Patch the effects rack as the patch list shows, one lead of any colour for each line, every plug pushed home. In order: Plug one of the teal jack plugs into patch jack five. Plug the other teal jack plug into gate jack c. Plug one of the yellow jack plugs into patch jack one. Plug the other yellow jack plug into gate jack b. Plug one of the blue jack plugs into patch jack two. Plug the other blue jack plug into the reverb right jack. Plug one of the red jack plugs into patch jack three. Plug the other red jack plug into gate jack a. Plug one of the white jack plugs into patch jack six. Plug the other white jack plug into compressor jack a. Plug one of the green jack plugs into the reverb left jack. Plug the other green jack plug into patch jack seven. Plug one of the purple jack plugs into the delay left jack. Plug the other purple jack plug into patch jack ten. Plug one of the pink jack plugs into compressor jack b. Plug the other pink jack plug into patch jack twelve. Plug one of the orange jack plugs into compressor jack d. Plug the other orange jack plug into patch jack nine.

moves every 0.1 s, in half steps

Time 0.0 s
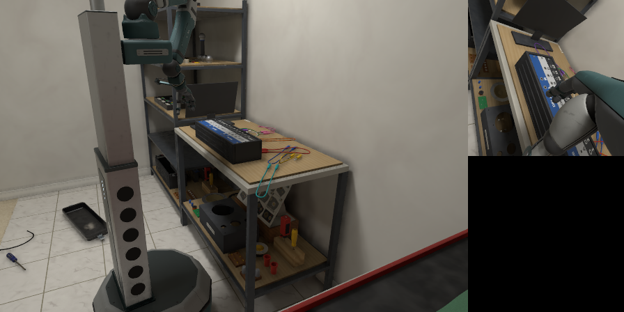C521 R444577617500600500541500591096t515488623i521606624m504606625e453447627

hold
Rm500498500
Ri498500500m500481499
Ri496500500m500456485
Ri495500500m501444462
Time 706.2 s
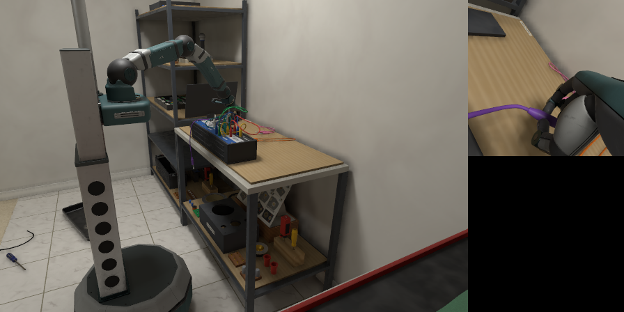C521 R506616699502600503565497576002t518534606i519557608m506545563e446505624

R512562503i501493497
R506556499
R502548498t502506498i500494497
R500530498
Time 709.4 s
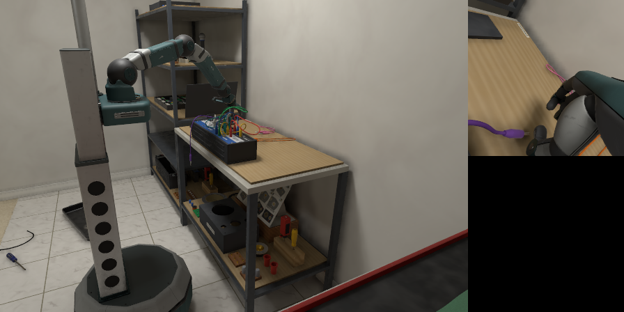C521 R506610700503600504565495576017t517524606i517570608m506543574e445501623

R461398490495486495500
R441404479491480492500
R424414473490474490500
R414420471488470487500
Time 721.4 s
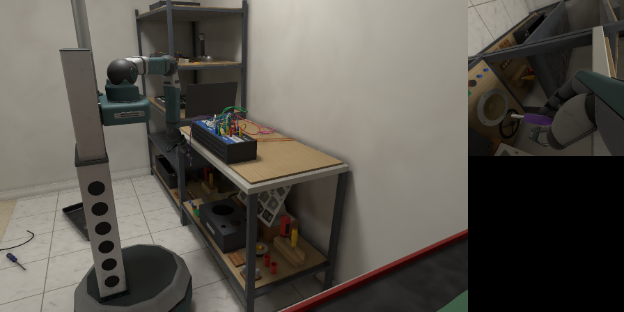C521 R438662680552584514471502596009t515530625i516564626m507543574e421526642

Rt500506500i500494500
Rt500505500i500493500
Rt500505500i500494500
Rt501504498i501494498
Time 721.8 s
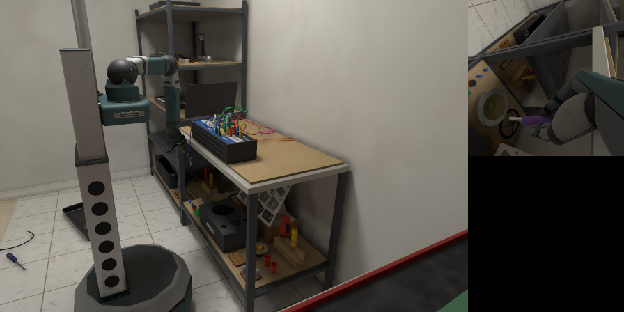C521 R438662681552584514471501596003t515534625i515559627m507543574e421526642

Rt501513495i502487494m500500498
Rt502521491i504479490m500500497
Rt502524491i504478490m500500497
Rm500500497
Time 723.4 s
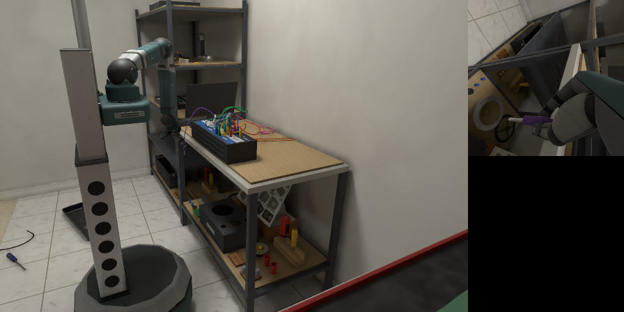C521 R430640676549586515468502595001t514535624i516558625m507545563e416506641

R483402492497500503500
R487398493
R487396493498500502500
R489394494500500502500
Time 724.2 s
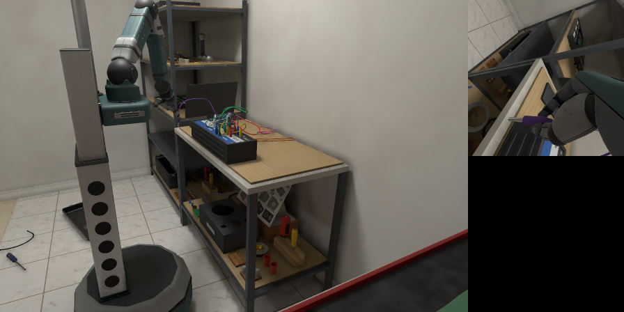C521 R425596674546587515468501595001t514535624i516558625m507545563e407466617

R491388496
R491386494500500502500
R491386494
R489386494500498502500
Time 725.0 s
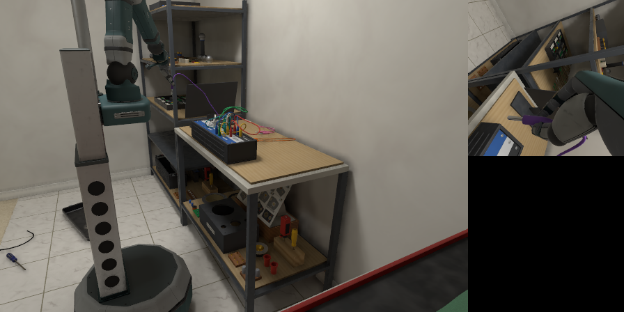C521 R419549671544588515466502594001t514535624i516558625m507545563e395444574

R485388493496496501500
R483386492496496501500
R483386492494496501500
R484388490491496502500
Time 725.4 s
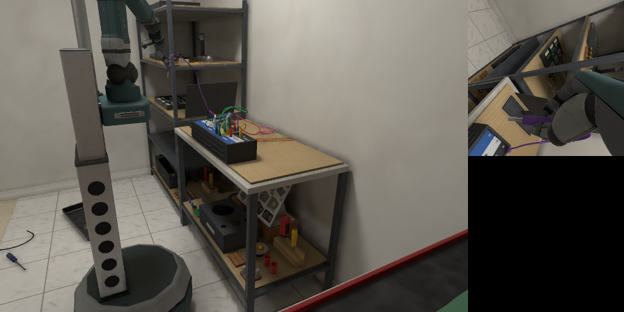C521 R416526669544589513463505593001t514535624i516558625m507545563e392443558

R482390488487496503500
R481394486483496503500
R481396484479496504500
R481400484479496504500
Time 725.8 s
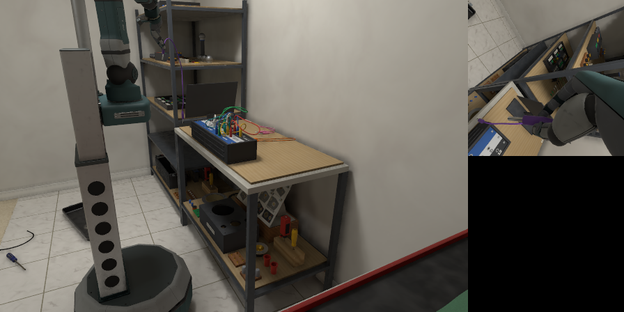C521 R412507666542591505460513591001t514535624i516558625m507545563e391444552

R483404486479496504500
R488436491485496503500
R495474497
R500498500t502523491m500501499
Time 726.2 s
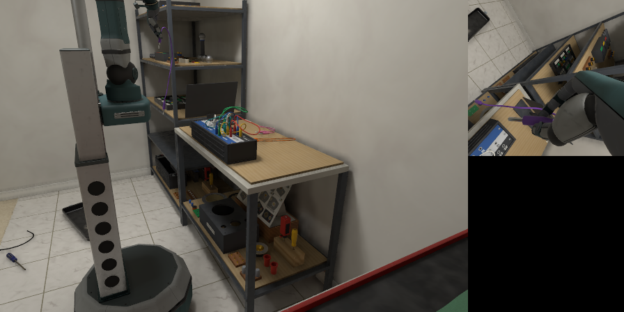C521 R409493664540591496458522588001t514535624i516558625m507545563e392444554

R502500500
R502500500500500500500
hold
hold
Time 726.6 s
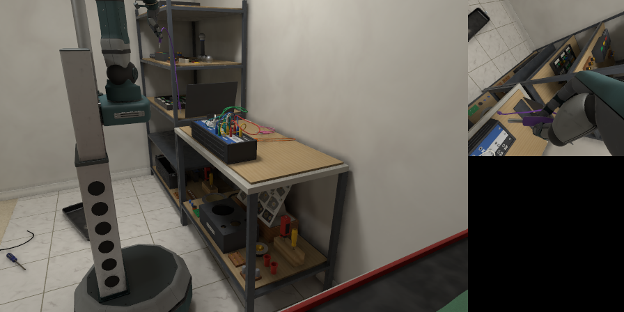C521 R409493664540591496458522588001t513536624i516558625m507546563e392444554

hold
hold
hold
hold
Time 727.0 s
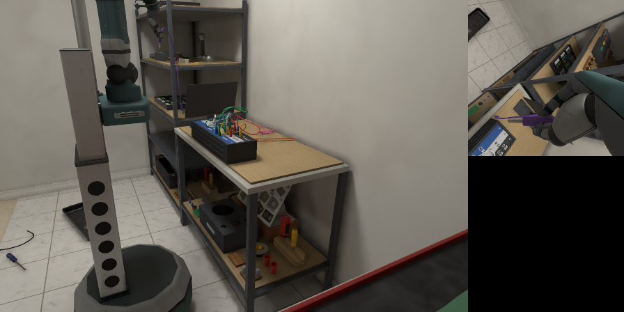C521 R409493664540591496458522588001t513536624i516558625m507546563e392444554

Rt505522491
hold
hold
hold
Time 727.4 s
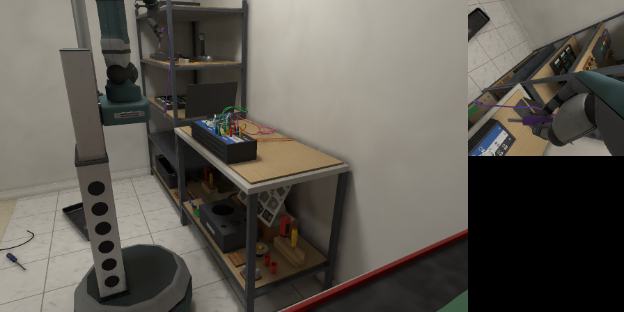C521 R409493664540591496458522588001t514536624i516558625m507546563e392444554

hold
hold
hold
hold
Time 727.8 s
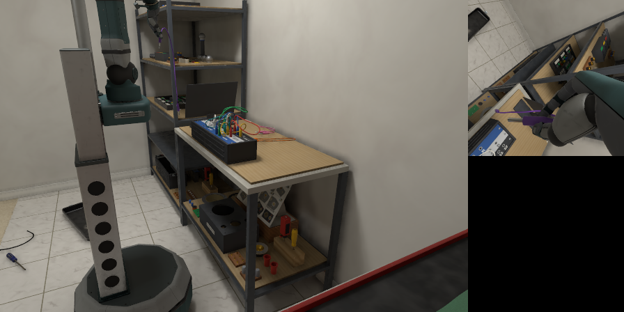C521 R409493664540591496458522588001t514536624i516558625m507546563e392444554

hold
hold
hold
hold
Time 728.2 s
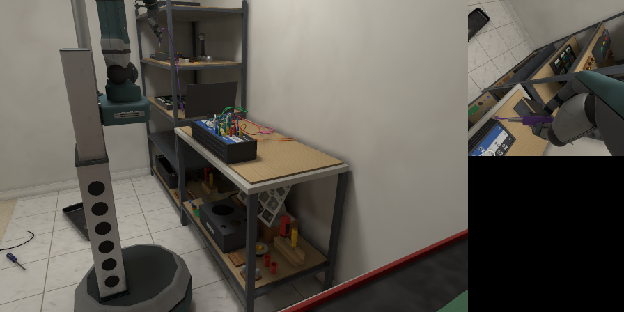C521 R409493664540591496458522588001t514536624i516558625m507546563e392444554

hold
hold
hold
hold
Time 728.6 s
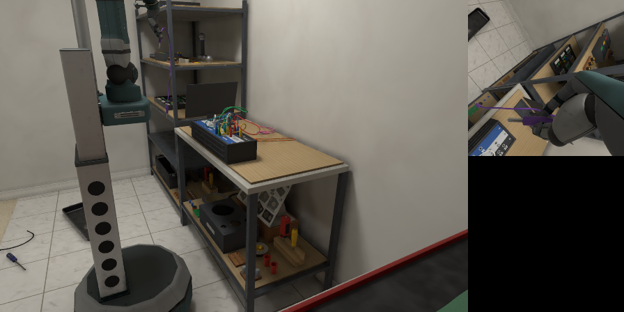C521 R409493664540591496458522588001t514536624i516558625m507546563e392444554

hold
hold
hold
hold
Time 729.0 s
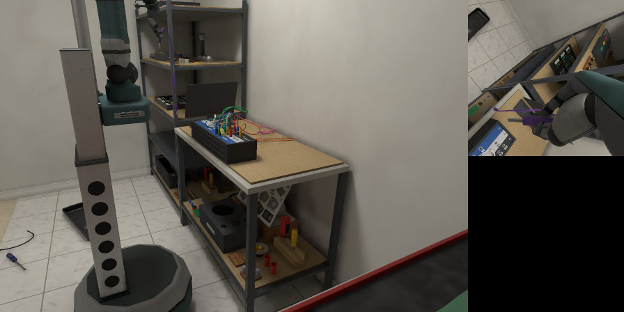C521 R409493664540591496458522588001t514536624i516558625m507546563e392444554

hold
hold
hold
hold
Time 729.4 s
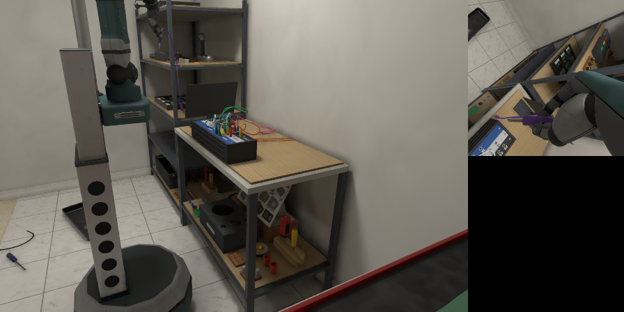C521 R409493664540591496458522588001t514536624i516558625m507546563e392444554

hold
hold
hold
hold
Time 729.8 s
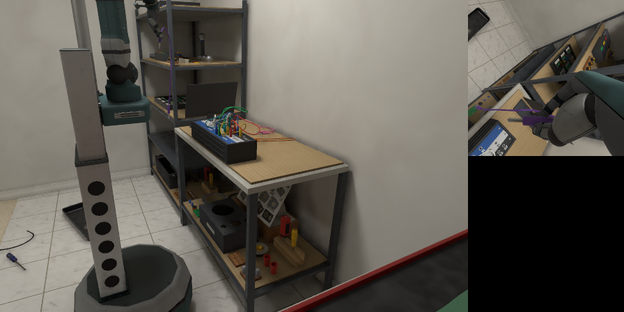C521 R409493664540591496458522588001t514536624i516558625m507546563e392444554

hold
hold
hold
hold
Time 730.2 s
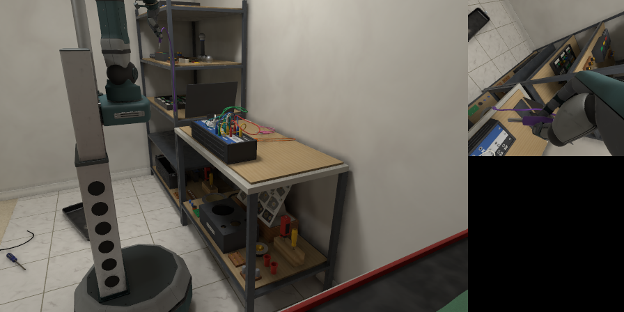C521 R409493664540591496458522588001t514536624i516558625m507546563e392444554

hold
hold
hold
hold
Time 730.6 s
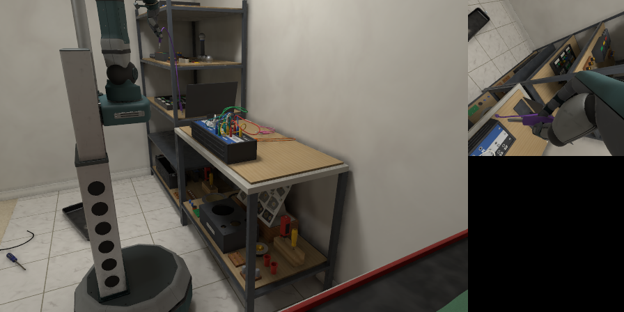C521 R409493664540591496458522588001t514536624i516558625m507546563e392444554

hold
hold
hold
hold
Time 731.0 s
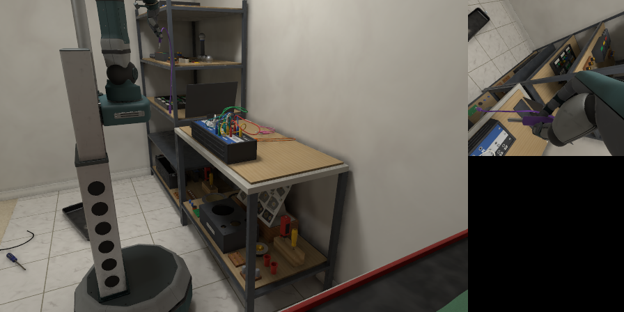C521 R409493664540591496458522588001t514536624i516558625m507546563e392444554

hold
hold
hold
hold
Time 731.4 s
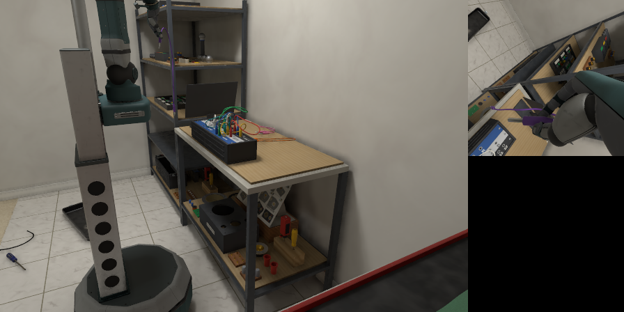C521 R409493664540591496458522588001t514536624i516558625m507546563e392444554

hold
hold
hold
hold
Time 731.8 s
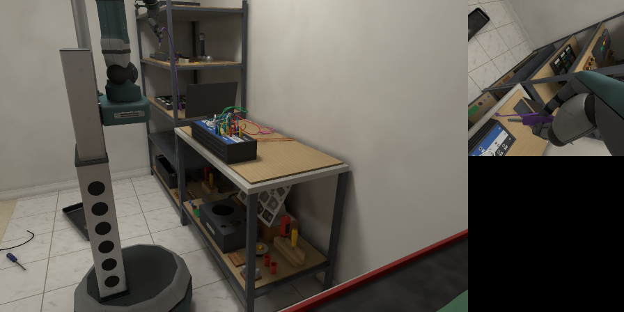C521 R409493664540591496458522588001t514536624i516558625m507546563e392444554

hold
hold
hold
hold
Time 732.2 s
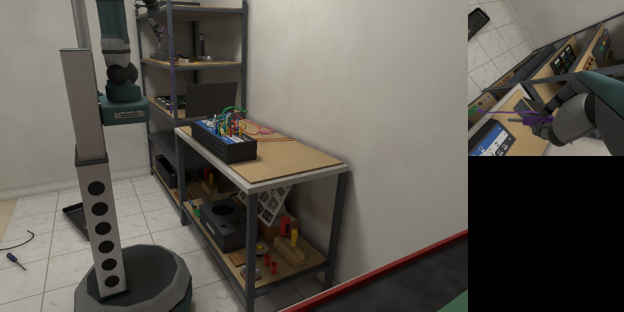C521 R409493664540591496458522588001t514536624i516558625m507546563e392444554

hold
hold
hold
hold
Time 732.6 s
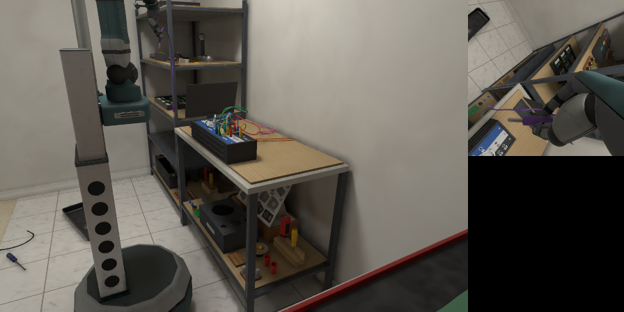C521 R409493664540591496458522588001t514536624i516558625m507546563e392444554

hold
hold
hold
hold
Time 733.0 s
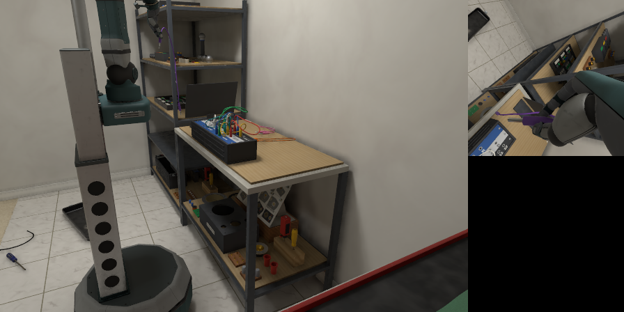C521 R409493664540591496458522588001t514536624i516558625m507546563e392444554

hold
hold
hold
hold
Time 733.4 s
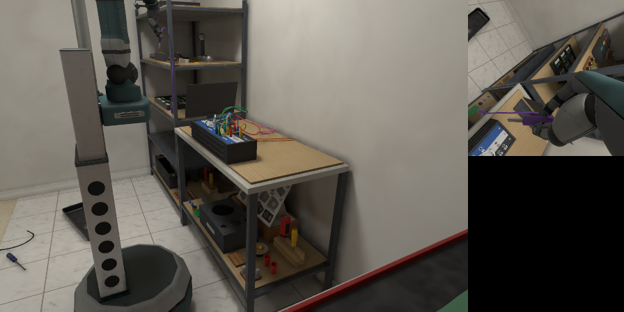C521 R409493664540591496458522588001t514536624i516558625m507546563e392444554

hold
R492532488494496499500
R485564476488492499500
R482586468486490499500
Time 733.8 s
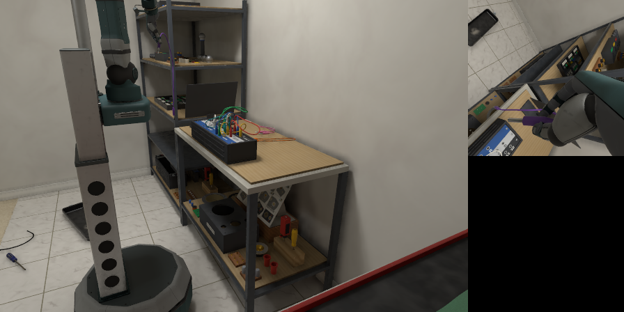C521 R408501661541591493455527585001t514536624i516558625m507546563e392444554

R486592468488490497500
R496600472
R505604477
R518606483506504499500
